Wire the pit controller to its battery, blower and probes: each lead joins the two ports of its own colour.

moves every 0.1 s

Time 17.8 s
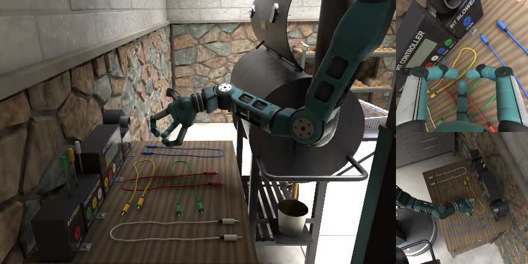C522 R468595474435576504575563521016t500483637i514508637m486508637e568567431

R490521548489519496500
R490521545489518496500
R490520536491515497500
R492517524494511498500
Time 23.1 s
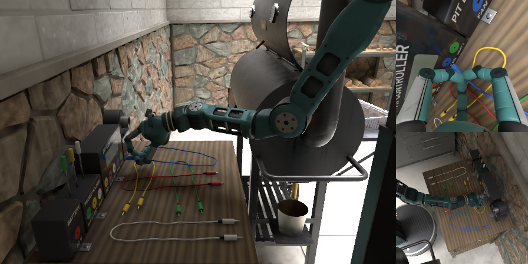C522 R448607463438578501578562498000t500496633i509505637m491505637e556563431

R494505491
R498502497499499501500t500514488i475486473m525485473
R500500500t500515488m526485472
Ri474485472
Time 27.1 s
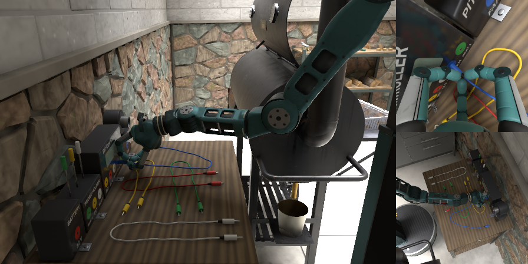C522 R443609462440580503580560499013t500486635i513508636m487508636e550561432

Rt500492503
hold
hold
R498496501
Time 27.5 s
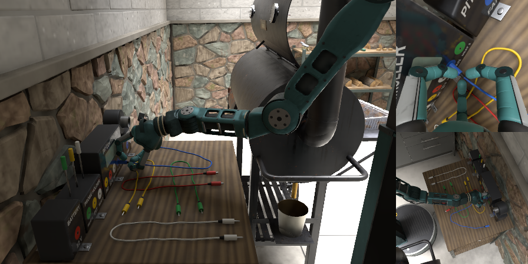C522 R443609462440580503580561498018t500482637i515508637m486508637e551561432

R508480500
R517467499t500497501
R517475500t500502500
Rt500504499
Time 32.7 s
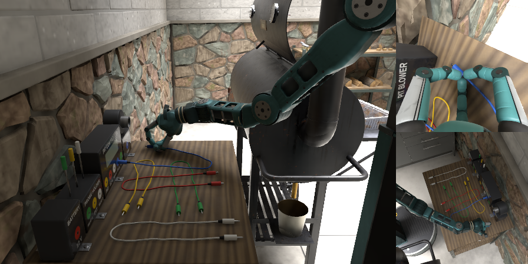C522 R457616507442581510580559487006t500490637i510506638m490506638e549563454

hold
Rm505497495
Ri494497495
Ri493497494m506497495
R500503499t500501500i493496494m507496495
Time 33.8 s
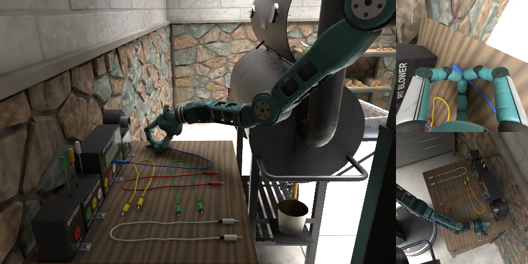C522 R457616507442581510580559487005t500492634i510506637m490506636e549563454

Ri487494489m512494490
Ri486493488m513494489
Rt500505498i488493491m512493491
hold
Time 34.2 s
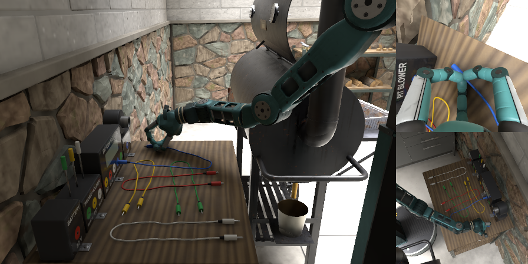C522 R457616507442581509580558487001t500494633i509505636m491505636e549563454

R500501499t500506497i487492489m513492489
R499494497503498499500t500506496i486492488m514492488
R497485494507495498500t500507496i485491487m515491487
R494472488511492496500
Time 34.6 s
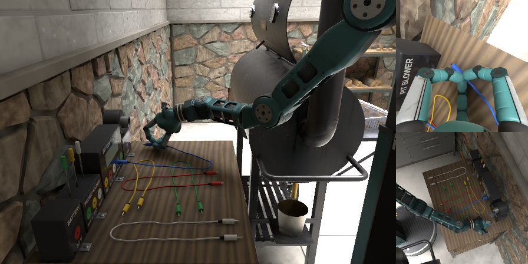C522 R456613506444582512582557495001t500494633i509505637m491505636e550565452

R490469480514491497500t500508495i484491486m516491486
R487482471517492500500i483490485m517490485
R484499468518493504500t500509494i482490484m518490484
R485507476516495505500
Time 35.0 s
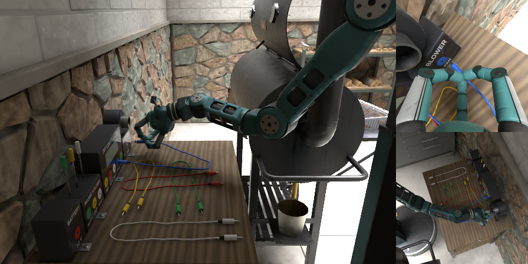C522 R451607495441577525581557518001t500495633i509505637m491505637e551569444

R488506487511497504500t500510493i481489482m519489482
R494503495505498502500
Rt500511492i480488480m520488480
hold
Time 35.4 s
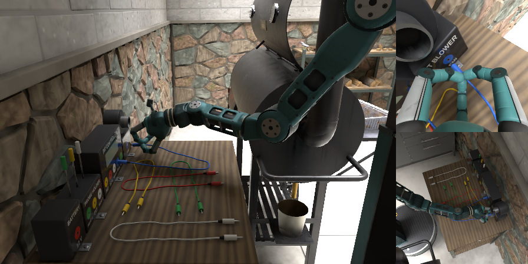C522 R448608493438573529579557523001t500495633i509505637m491505637e551571441

R500499500500500500500i479488479m521488479
Rt500512491i478487478m522487478
R499500500
Ri477487477m523487477
Rt500513490i476486476m524486476
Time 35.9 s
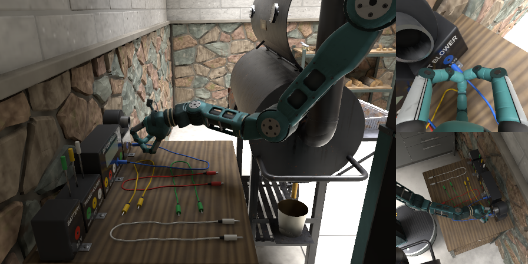C522 R448608493438573529579557523000t500495633i509505637m491505637e551570441

Rt500514489i476486475m524486475
Ri475486474m525486474
R500500500501501500500t500515488i475485473m525485473
R499500500503503499500i474485472m526485472
R497500500504503499500t500516487i474485471m526485471
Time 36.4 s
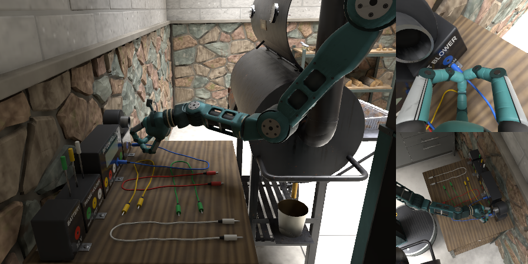C522 R448608493440573532580556523000t500496634i509505638m491505638e551571441

R495500500t500516486i473484470m527484470
R494500500501501500500t500517486i473484469m527484469
R494500500t500517485i472484468m528484468
R494500500i472484467m528484467
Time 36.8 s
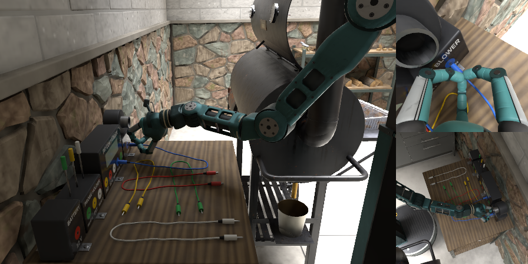C522 R446608493440573534580555523000t500496634i509505638m491505638e549570441

R494499500t500518484i471483466m529483466
R493499500i471483465
R492499501t500518483i471483464m530483464
R491498500t500519483
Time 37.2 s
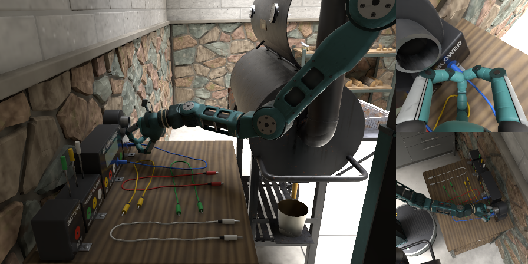C522 R444608494440573534580555523000t500496633i509505638m491505638e547569441

R490498500i470483463
R489498500
R488497500
R486497500
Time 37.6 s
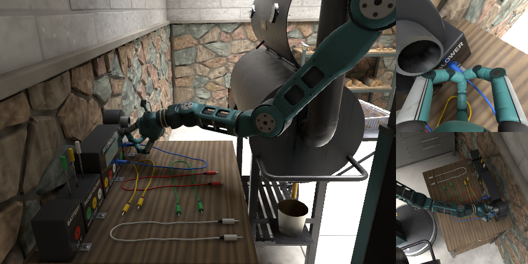C522 R443608493441573534581555522000t500496633i509505638m491505638e546567442

R484497501
R497503500500500500500
hold
R497504501500500499500m531482463
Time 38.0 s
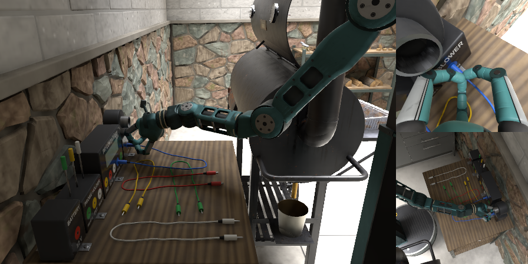C522 R443609493441573534581555522000t500497633i509505638m491505638e546568442

hold
hold
hold
R498501500
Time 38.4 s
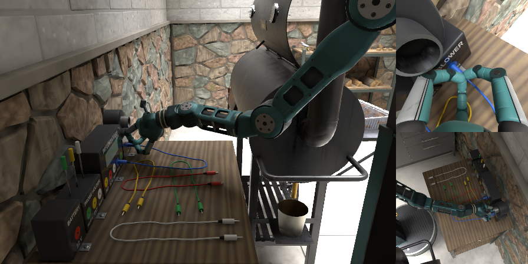C522 R443609493441573534581554522000t500497633i509505638m491505638e546568442

R500501500
hold
hold
R500500500
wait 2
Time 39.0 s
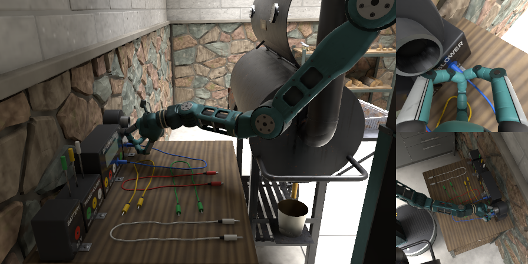C522 R443608493441573534581555522000t500497633i509505638m491505638e546568441

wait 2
Rt500513488i474485471m526485471
R501501501t500500497i488493487m513493487
Rt500488503i502501497m498501497
Rt500487503i506503498m495503498
Rt500489504i507504500m493504500
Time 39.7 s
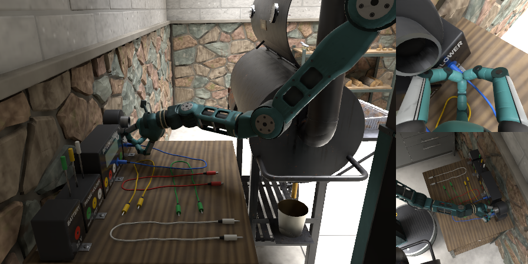C522 R444609494441573534581554522006t500490633i510506635m490506635e546568442

Rt500491504
Ri502501501m498501501
hold
R499500499
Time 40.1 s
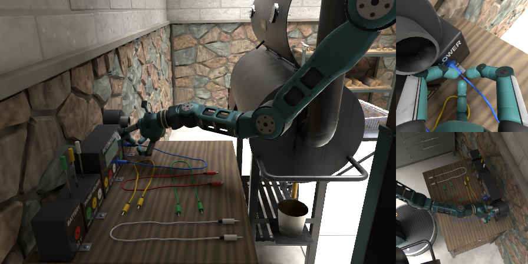C522 R444609494441573534581555522018t500483636i515509637m485509637e547568442

R500498499
R508486495
R519471490t500498501
R519474491t500501500
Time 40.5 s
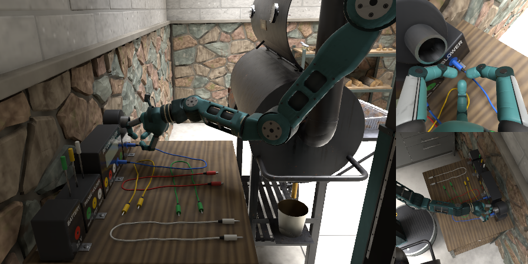C522 R449601491441573534581555523019t500481637i515509637m485508637e551571439

R510487496
hold
hold
hold
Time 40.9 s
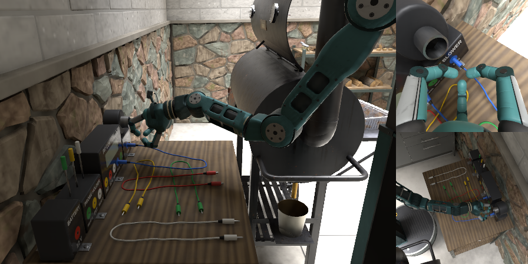C522 R450600491441573534581554522018t500483637i515509637m485508637e553573438

hold
R501499499
hold
R500499500e500506500
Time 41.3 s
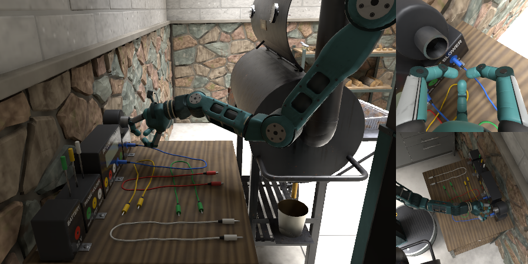C522 R450600491441573534581555522018t500483637i515509637m485508637e553573438

Re499511501
Re498514501
Re498515501
Re497516502
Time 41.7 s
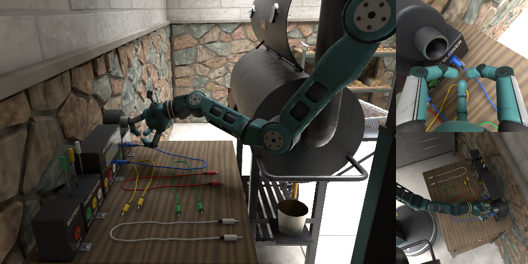C522 R450600491441573534581554522018t500483637i515509637m485508637e552578438

Re497518502
Re496518502
Re496518503
Re496518503
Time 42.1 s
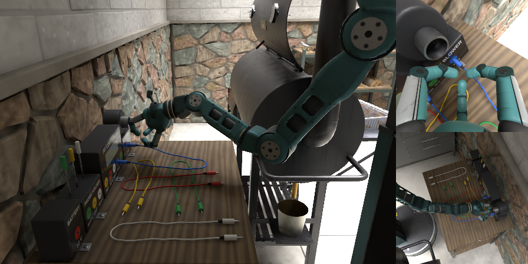C522 R450600491441573534581554522018t500483637i515509637m485508637e551585439

Re495517503
R500500500e495515503
Re496513503
Re497511502
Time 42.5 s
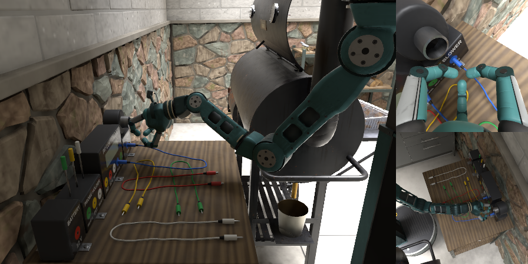C522 R450600491441573534581555522018t500483637i515509637m485508637e549592440

Re497508502
R500501500
hold
R500500500
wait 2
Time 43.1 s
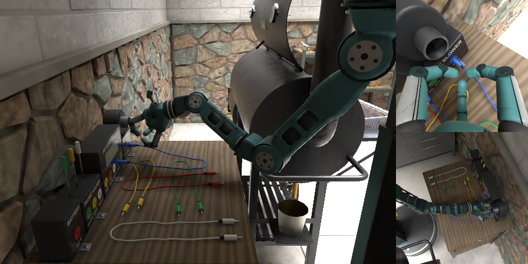C522 R450600491441573534581554522018t500483637i515509637m485508637e548594441

R500500494499496499500
R501500487498491498500
R503500474496482497500
R506501462494474495500
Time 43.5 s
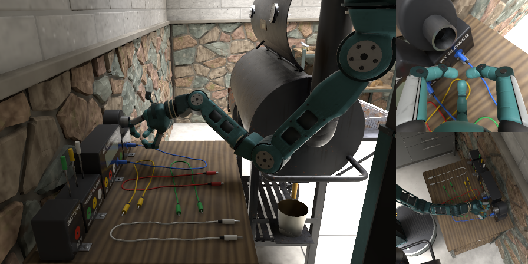C522 R450600485439576524579553531018t500483637i515509637m485508637e548594442

R507501456493470494500
R507502455493469493500
R507503455493468493500
R506502455492468493500
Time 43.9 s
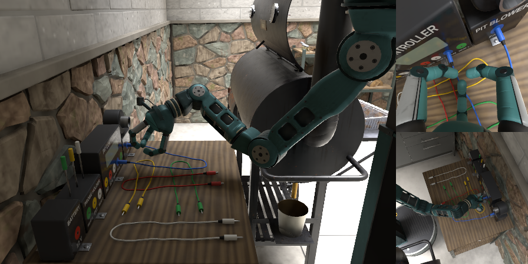C522 R453601466443582491564551558018t500483637i515509637m485508637e546591445

R506502456492468493500
R506502455492468493500
R506502454493469493500
R505502453493469493500
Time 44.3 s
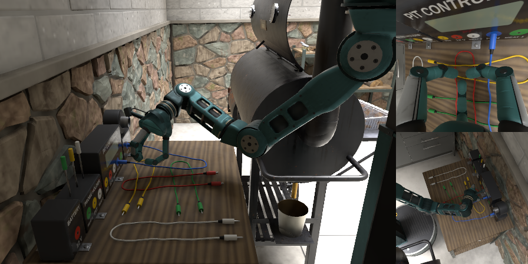C522 R456602446462584461538553576018t500483637i515509637m485508637e537584447

R505503453493469493500
R505504454493470493500
R504506465495475494500
R502507477496481496500
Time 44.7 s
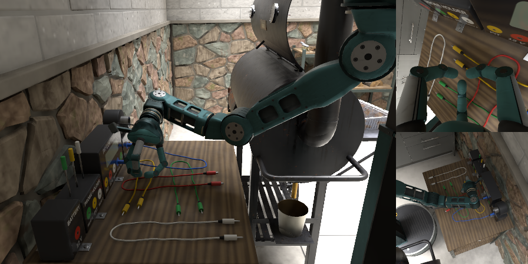C522 R459604427490582443510557581018t500483637i515509637m485508637e525573445

R501504490498490498500
hold
R501501500
hold
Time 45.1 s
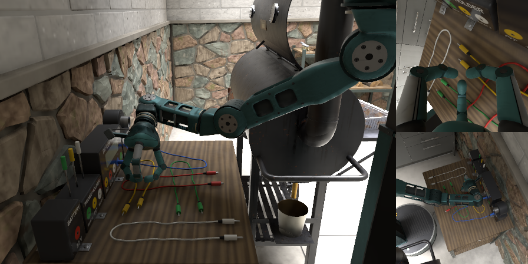C522 R460605425497581441503559581018t500483637i515509637m485508637e522568445

hold
R499507498500501499500
R500514496500502499500
R501519495500502500500
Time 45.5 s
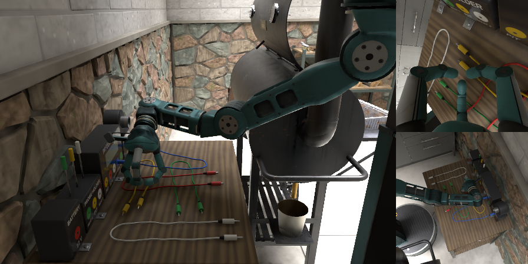C522 R460608424497581441505559581018t500483637i515509637m485508637e522569444

R501520495
R500518496500501500500
R500514497
R499509498
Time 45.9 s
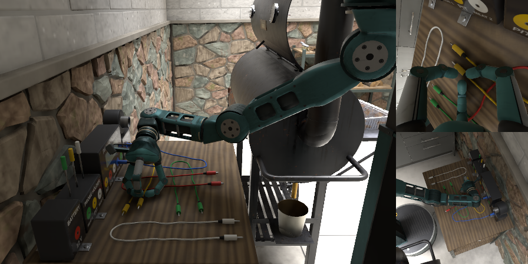C522 R460615422496581441506559581018t500483637i515509637m485508637e523571443

R500506499
R500503500
hold
hold
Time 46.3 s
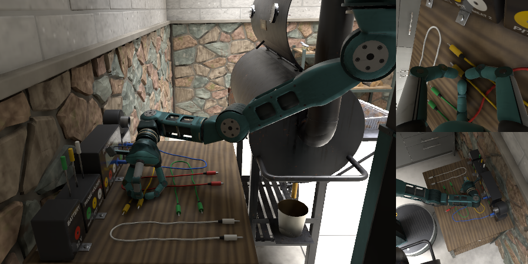C522 R460616422495581442506559581017t500483637i514508636m485508637e523571443

Rt500503500i498499501m503498500
R501503499t500505500i496498501m505497500
Rt500505500
Rt500505500i496498500m505497500
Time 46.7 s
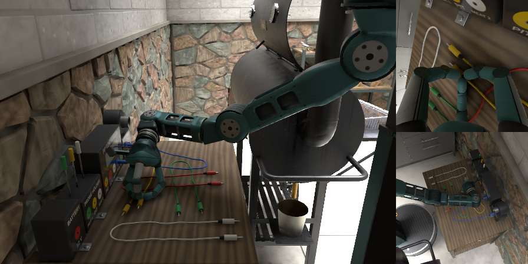C522 R459616422495581442506559581008t500487637i511506637m490506637e523571443

Rt500505500i496497500m505497500
Rt500503500i498499500m502499500
Rt500509493i487493490m513493489
Rt500517485i476486476m524486475
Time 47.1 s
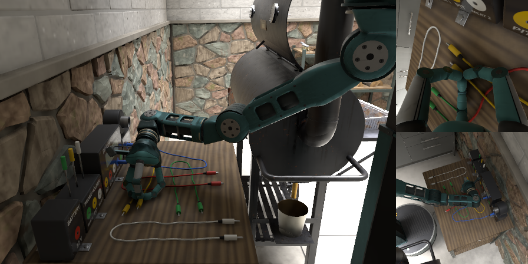C522 R460616422495581442506559581001t500493634i509505637m492505637e523571443

Rt500522479i470483463m530483462
R501502499t500519483i471483465m529483464
Rt500518485
hold
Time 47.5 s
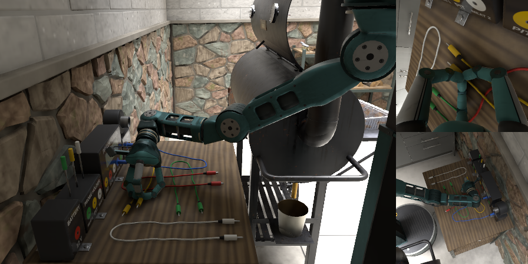C522 R460616422495581442506559581000t500495632i509505637m491505637e523571443

hold
hold
hold
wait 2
R501502499500501500500
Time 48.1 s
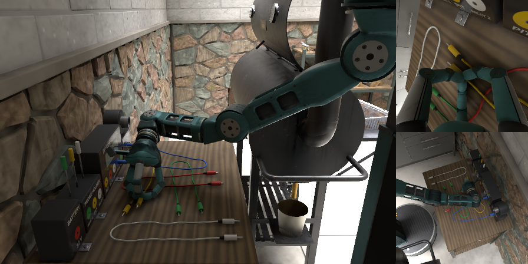C522 R459616422495581442506558581000t500496632i509505637m491505637e523571443

R501498499500505500500
R501493500501510501500
R499486502502517503500
R498481504503522505500
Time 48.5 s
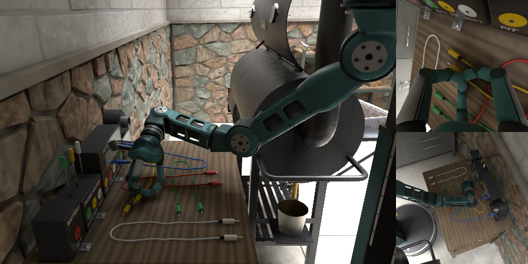C522 R459612423482582446519557580000t500496633i509505637m491505637e530580441

R498480504503526506500m530483464
R498482503504529507500
R498486502505530507500
R498491500506530508500
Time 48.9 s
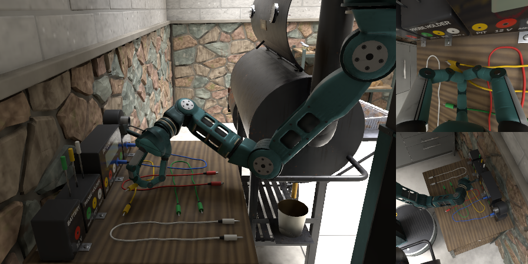C522 R457606425456582464545555570000t500496633i509505637m491505637e544594434

R498495501507531508500
R497499502508531508500t500518484
R495501504509530508500
R492504506509530507500
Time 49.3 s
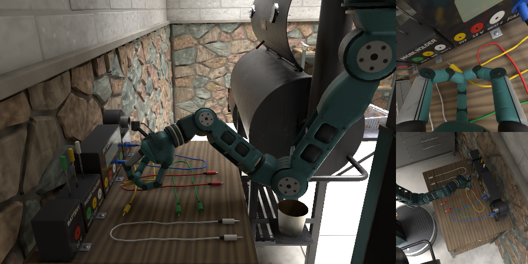C522 R455605427438579497566554552000t500496633i509505637m491505638e556602424

R489505508509530507500
R486505509509530507500
R486505508508527506500
R487505504506521505500
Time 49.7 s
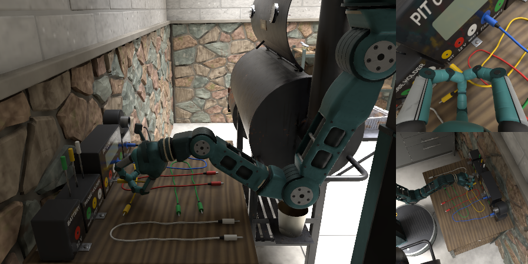C522 R450607431437572531578556528000t500496633i509505637m491505638e560604416

R491503502504513503500
R496501501502506502500
hold
hold
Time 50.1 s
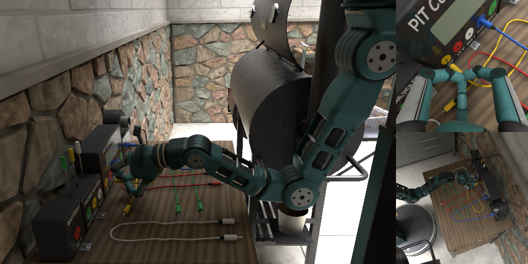C522 R448608432438569538579557523000t500496633i509505637m491505638e558603414

Ri470483464
hold
hold
R499501500501501498500
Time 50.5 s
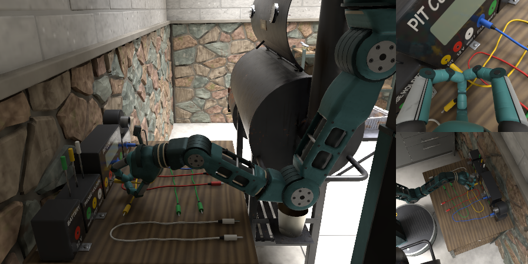C522 R448608432439569538579557523000t500496633i509505637m491505638e558603414

R498501500502504495500
R497500499502504495500m530482463
R495500499
R494500500501501499500
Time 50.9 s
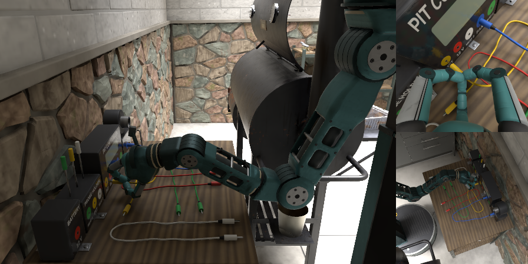C522 R447608432444572542583552521000t500496633i509505638m491505638e555602413

R494500501
R494499500
R494499500
R494500501
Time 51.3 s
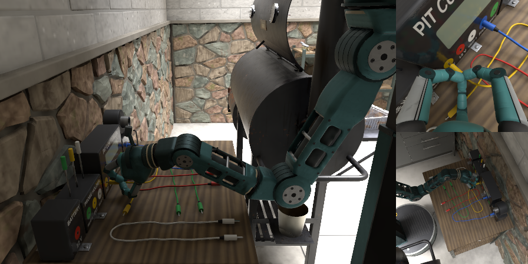C522 R444608432444572542583552521000t500496633i509505638m491505638e552601413

R493499501
R493499501
R492498500
R491499500
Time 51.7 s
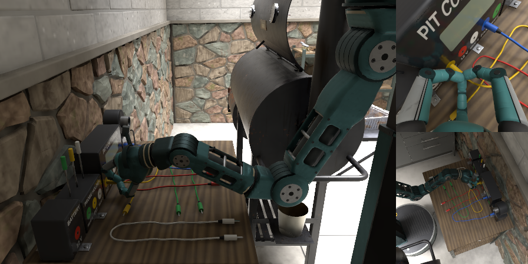C522 R443608432445572542583552521000t500496633i509505638m491505638e551600413

R490499500
R490499501
R488498501
R485497501
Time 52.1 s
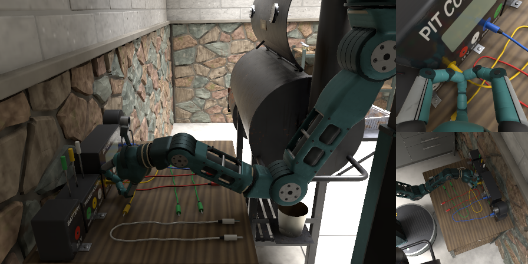C522 R442608432445572542583551521000t500496633i509505637m491505638e549599413

R483497501t500518483
R497503500500500500500
hold
Rt500518483m531482462
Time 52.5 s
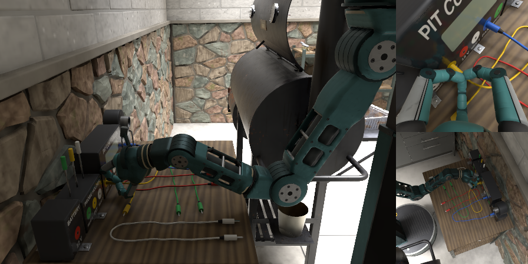C522 R442608432445572542583551521000t500497633i509505638m491505638e550600413

hold
hold
hold
R498502501
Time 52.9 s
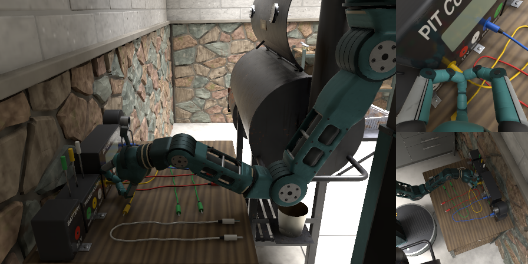C522 R442608432445572542583551521000t500497633i509505638m491505638e550599413

R500502501
hold
hold
R500500500500500500500
hold
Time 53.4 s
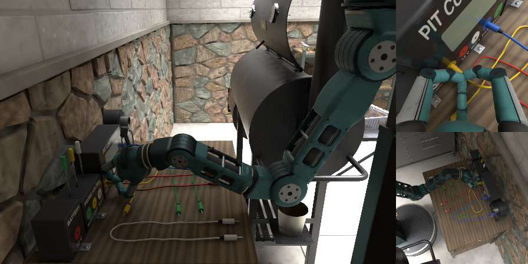C522 R442608432445572542583551521000t500497633i509505638m491505638e550600413

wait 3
R500501500t500513487i474485471m527485470
R501502501500500499500t500501496i488493487m513493486
Rt500489502i502501497m498501497
Rt500487503i506503499m494503499
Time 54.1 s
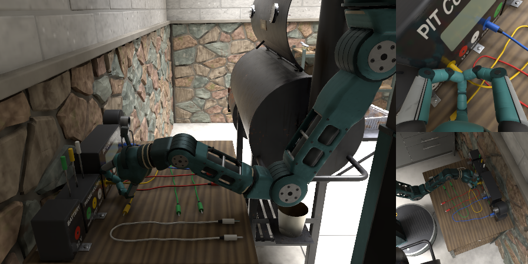C522 R443609432445572542584551521001t500494633i509505636m491505637e550600413

Rt500488504i507504500m493504500
Rt500491504
Rt500493503i502501500m498501500
Rt500494503
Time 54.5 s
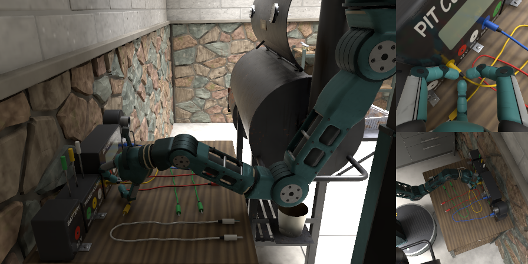C522 R443609432445572542583551522017t500484635i515509636m485509636e551600413

Ri499500500
R498500500t500495503
R499497498501498498500
R501494496502494496500
R502494493504487491500t500498501
